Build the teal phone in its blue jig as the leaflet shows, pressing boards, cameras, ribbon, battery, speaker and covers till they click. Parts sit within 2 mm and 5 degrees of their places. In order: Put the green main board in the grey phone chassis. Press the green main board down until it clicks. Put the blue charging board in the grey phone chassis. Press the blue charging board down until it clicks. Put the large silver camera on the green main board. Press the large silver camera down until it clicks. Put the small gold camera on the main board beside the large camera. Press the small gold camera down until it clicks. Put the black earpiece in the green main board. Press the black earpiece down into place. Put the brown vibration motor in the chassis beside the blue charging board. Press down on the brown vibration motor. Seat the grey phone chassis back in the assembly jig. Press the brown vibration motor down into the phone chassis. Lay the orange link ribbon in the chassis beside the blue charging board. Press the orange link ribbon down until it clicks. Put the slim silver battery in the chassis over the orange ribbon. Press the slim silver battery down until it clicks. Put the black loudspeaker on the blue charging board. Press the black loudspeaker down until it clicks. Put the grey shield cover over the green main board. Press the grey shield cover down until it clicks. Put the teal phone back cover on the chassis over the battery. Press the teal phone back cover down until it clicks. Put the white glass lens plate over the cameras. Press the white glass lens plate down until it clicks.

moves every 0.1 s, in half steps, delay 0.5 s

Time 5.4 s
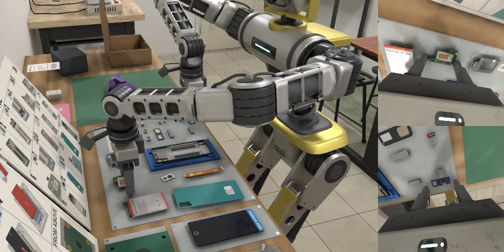C530 R501644517500600500475500597059e476554575 L462648435500600500470500595066e528580409

L503470505e503474501
L509464511e505474497
L521474527e507482493
L535488544e509486492
L547496565
L558498577
L562500581
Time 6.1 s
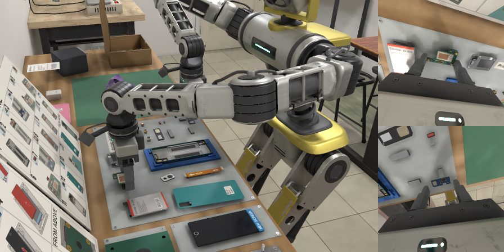C530 R501644517500600500475500597059e476554575 L462645435500600500470500595066e528577409

L559502576
L547504565
L535508549
L522510528
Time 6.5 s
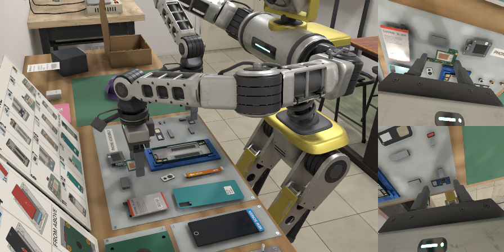C530 R501644517500600500475500597059e476554575 L469641444500600500470500595066e530574408

L510512513
L502510503
L500506500
hold
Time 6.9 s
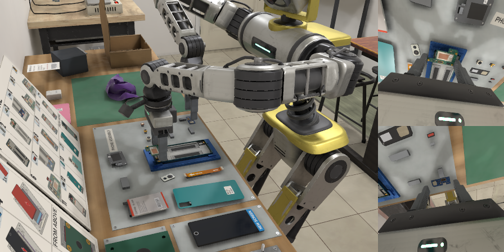C530 R501644517500600500475500597059e476554575 L481641460500600500469500595066e530572409

hold
hold
hold
hold
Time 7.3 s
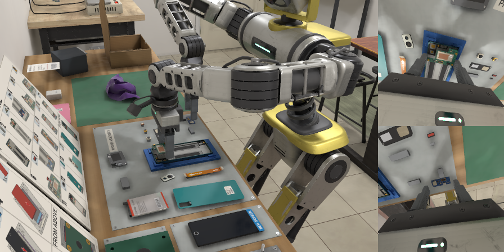C530 R501644517500600500475500597059e476554575 L484643464500600500469500595066e529573410

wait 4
L500502500
L500504500
L500508500
L500508500
hold
L500502500
hold
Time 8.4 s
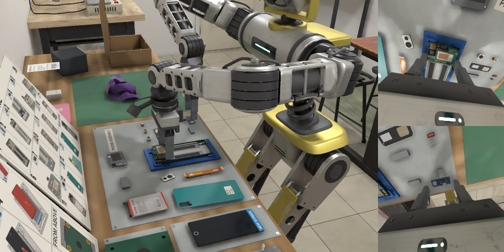C530 R501644517500600500475500597059e476554575 L484644464500600500470500595066e529573410

L500502500500500500504
hold
hold
hold
hold
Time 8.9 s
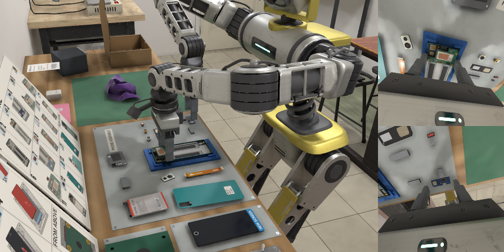C530 R501644517500600500475500597059e476554575 L484645464500600500470500595066e529574410

hold
hold
hold
L496500500500500500460
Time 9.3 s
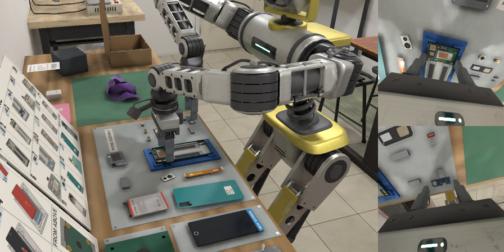C530 R501644517500600500475500597059e476554575 L484645464500600500470500595070e529574410

L488500500500500500460
L486500500500500500460
L486500500500500500470
hold
L497500499
L500504500
L500508500
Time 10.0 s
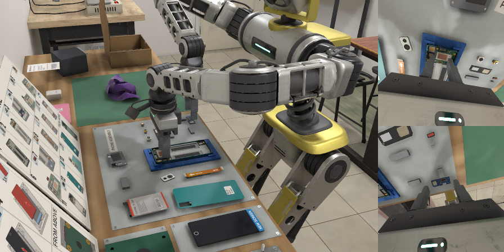C530 R501644517500600500475500597059e476554575 L482645464500600500469500595016e528574410

L500514500
L500514500
L499520498
L499524498
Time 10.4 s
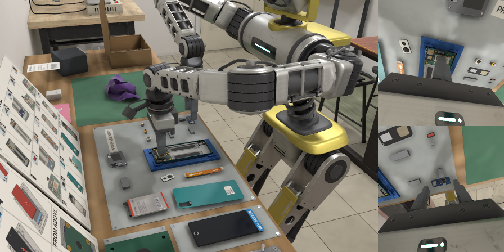C530 R501644517500600500475500597059e476554575 L481645464500600500470500595000e527574411

hold
hold
hold
L499528498
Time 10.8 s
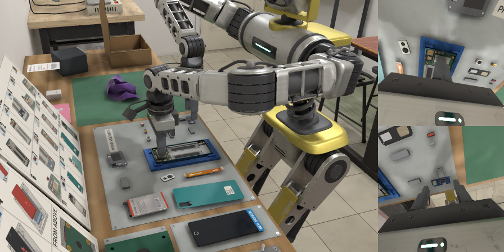C530 R501644517499600500475500597059e476554575 L481646464500600500469500595000e527575411

L499530498
L499530498
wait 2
L499508498e499492503
R494504499 L499488498e501484502
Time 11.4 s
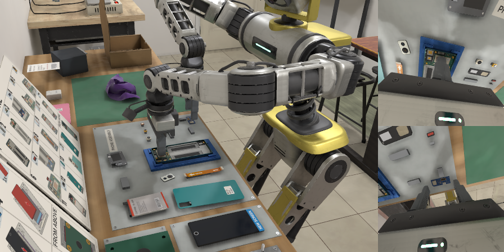C530 R501644517499600500475500597059e476554575 L481647464500600500470500595000e527575411

R497508499500498500500 L499480498
R500514500 L503480498
R500522500 L511482488
R497524499 L522480475500500500523
R500518500 L538484455
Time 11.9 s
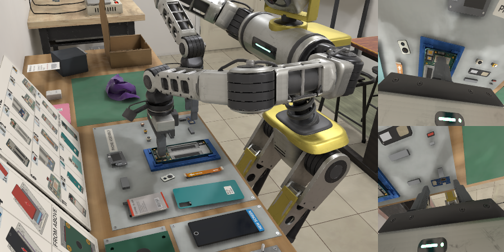C530 R501644517500600500475500597059e476554575 L481646464500600500470500595000e527574411

R500512500 L553492438
R500506500500498500500 L567498423
R500502500500498500488 L577500412
L581502407e607502433
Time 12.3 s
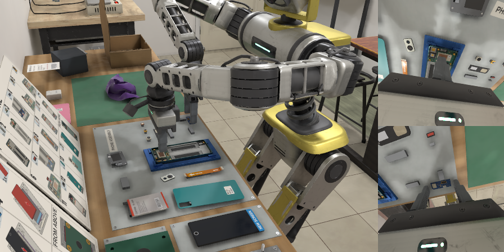C530 R500648517500600500474500597059e475556574 L482642462500600500470500595000e529572410

R499502498 L578500409e608500447
L569500422e601508458
L558500433e588512471
L540502451
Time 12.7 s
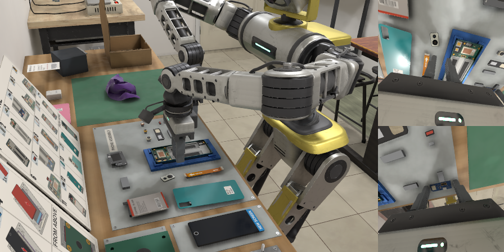C530 R500650517500600500473500596059e474557573 L495640448500600500470500595023e541571398

L526500470
L512500485
hold
hold
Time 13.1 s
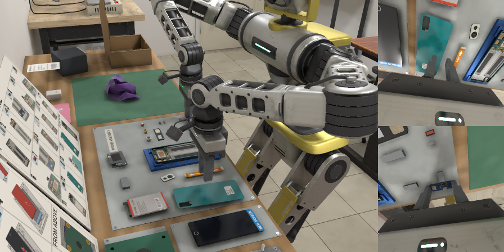C530 R500650517500600500473500596050e474557573 L510640430500600501470499595023e564572386

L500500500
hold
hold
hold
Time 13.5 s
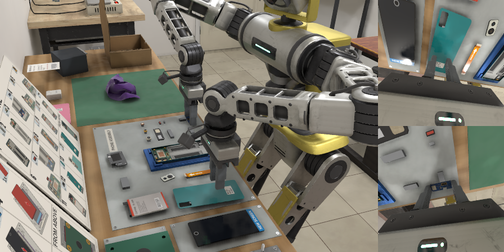C530 R500650517500600500473500596050e474558573 L515640424500600500470500595023e574574384

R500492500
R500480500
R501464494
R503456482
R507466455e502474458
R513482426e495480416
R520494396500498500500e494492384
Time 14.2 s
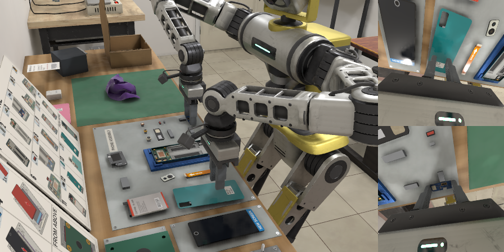C530 R500649517500600500473500596050e475557573 L515640424500600500470500595023e574574384

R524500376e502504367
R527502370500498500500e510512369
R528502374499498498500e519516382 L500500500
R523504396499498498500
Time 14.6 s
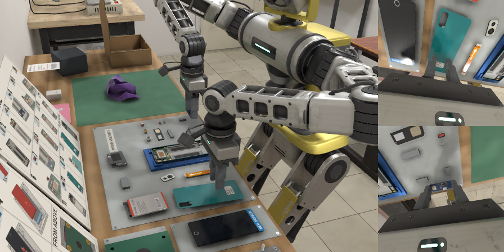C530 R501641510499600500473500596050e476553571 L515640424500600500470500595023e574573384

R515508422
R506512454498498501500
R502512480
R500510496
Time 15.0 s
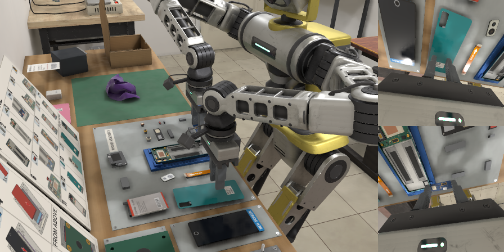C530 R507641485500600501472499596050e477553544 L515640424500600500470500595023e574573384

R499506498
hold
hold
hold
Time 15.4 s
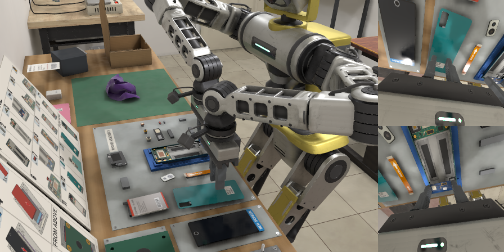C530 R510643470500600500471500596050e480556529 L515640424500600500470500595023e574573384

hold
hold
hold
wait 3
R503502501
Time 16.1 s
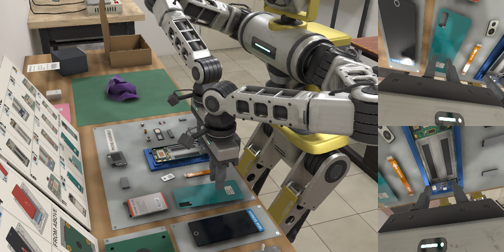C530 R510644470500600500471500596050e480557528 L515640424500600500470500595023e574573384

R503504501
R503506501
R500508500
R500506500
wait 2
R500500500500500500504
hold
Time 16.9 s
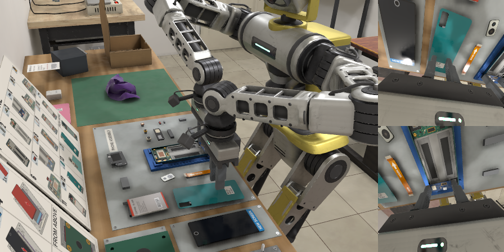C530 R510645470500600500471500596050e480558528 L515640424500600500470500595023e574573384

hold
hold
hold
hold
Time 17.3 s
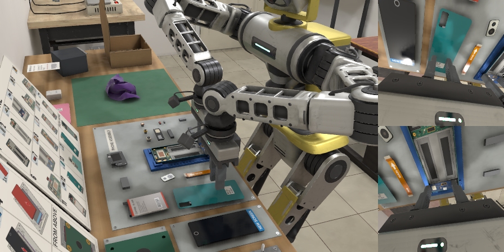C530 R510645470500600500471500596052e480558527 L515640424500600500470500595023e574573384

R501500497500500500460
R500500496500500500460
R500500496500500500460
R501500497500500500485
R501500497
hold
R500506500
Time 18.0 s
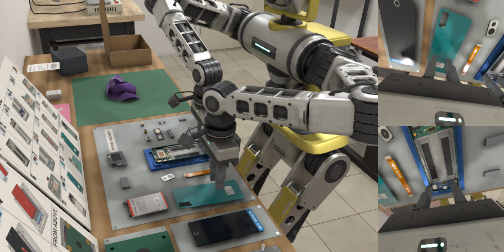C530 R510645470500600500471500596030e480558527 L515640424500600500470500595023e574573384

R500510500
R500512500
R500514500
R500520500
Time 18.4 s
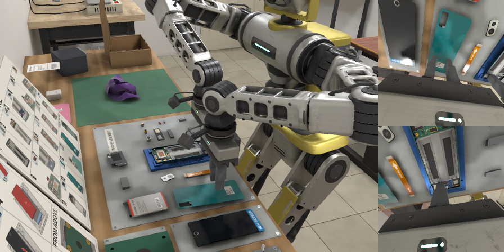C530 R510645469500600500471500596000e481558527 L515640424500600500470500595023e574573384

R500522500
R500522500
hold
hold
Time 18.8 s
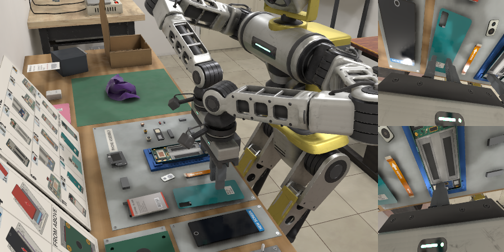C530 R510646469500600500471500596000e480559526 L515640424500600500470500595023e574573384

R500504500
R500488500
R498484501
R495484503
R482484509500502500500
R464482513500504500522
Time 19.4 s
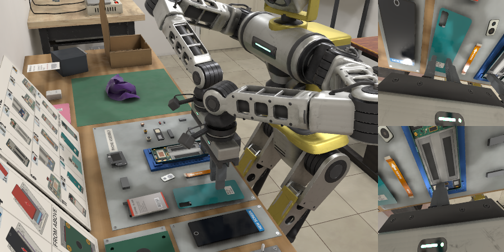C530 R510647469499600500471500596000e480559526 L516640424500600500470500595023e574573384

R438486525500506500500
R416494536500506500500
R399500542500506500500e477504569
R391502544500506500500e480506569
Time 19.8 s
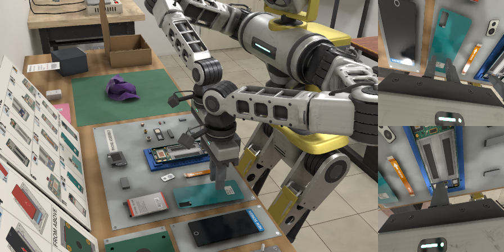C530 R510644469500600500471500596000e480558527 L515640424500600500470500595023e574573384

R397500543500508500500
R409500540500508500500
R433502528501506502500
R455506519501504502500
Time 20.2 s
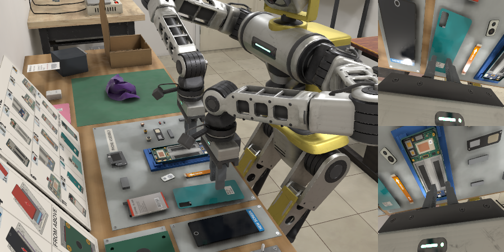C530 R497641474500600500474500597022e476558537 L515640424500600500470500595023e574573384

R478508509500504500500
R492506503
R499504498
hold
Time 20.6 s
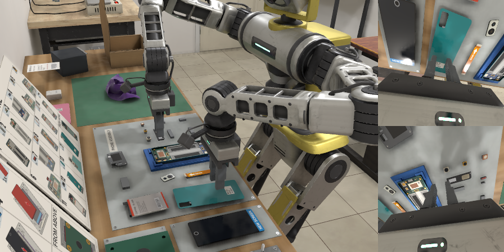C530 R476641483500600500479501598022e472560551 L515640424500600500470500595023e574573384

R500502500
hold
hold
hold
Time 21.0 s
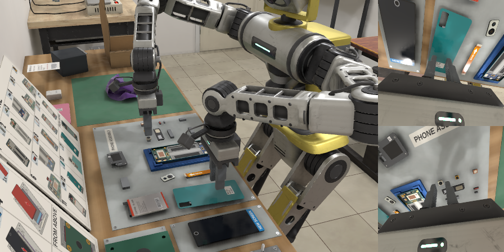C530 R470643486500600500482500598022e472562553 L515640424500600500470500595023e574573384

hold
R500500500500498500500
R500502500500494500500
R502508499500490500500
R502512499500488500500
R502518499500488500500
R500520500500492500500
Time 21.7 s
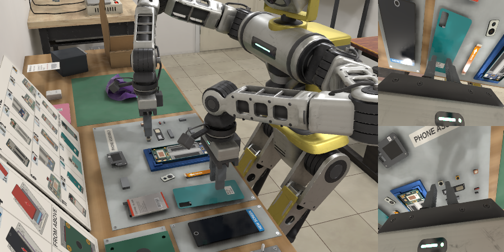C530 R470643486500600500482500598022e472562553 L515640424500600500470500595023e574573384

R500516500
R500508500
R500504500
hold
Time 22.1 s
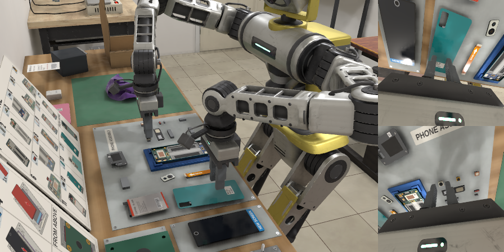C530 R470644486500600500476500597022e471563553 L515640424500600500470500595023e574573384

R500500500500500500488
hold
hold
hold
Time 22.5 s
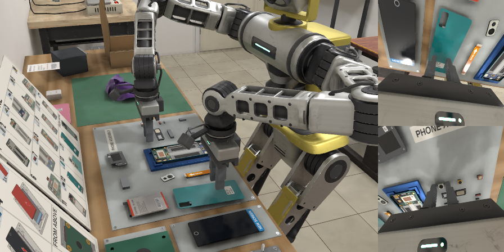C530 R470648486500600500472500596022e471565552 L515640424500600500470500595023e574573384

hold
hold
R500492500
R500484500
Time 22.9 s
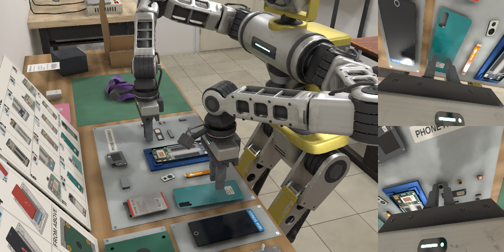C530 R470648486500600500472500596012e471565552 L515640424500600500470500595023e574573384

R503472493
R506466482
R513472457500498500500e511484460
R521486432
R529496411
R531502403
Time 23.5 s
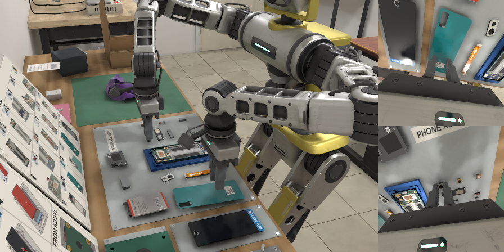C530 R470645485500600500472500596013e471564553 L515640424500600500470500595023e574573384

R529506414500498500500
R524508429
R515512455
R506514480
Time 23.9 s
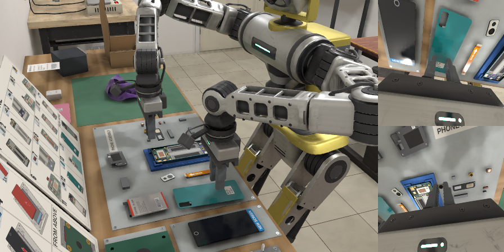C530 R473640475500600500471500596013e473561545 L515641424500600500470500595023e574574384

R501510494
R500506500
hold
hold
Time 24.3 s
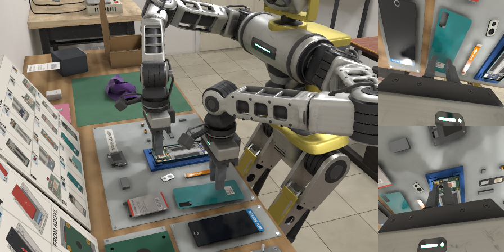C530 R479642457500600500471500596013e477566528 L515640424500600500470500595023e574574384

hold
hold
hold
hold
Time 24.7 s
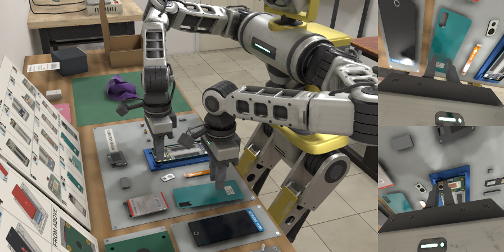C530 R480644456500600500471500596013e478567525 L515640424500600500470500595023e574574384

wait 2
R500502500
hold
R502506499
R502506499
R500508500
R500506500
R500504500
hold
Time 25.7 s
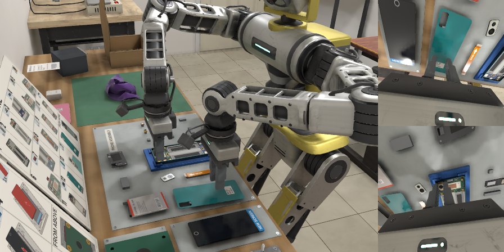C530 R480644456500600500471500596013e478568525 L515640424500600500470500595023e574574384

hold
hold
R500500500500500500504
hold
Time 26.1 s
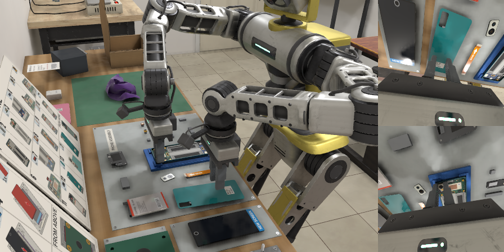C530 R480645456500600500471500596013e478568525 L515640424500600500470500595023e574574384

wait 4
R500498500
hold
R500498500
R500498500
hold
hold
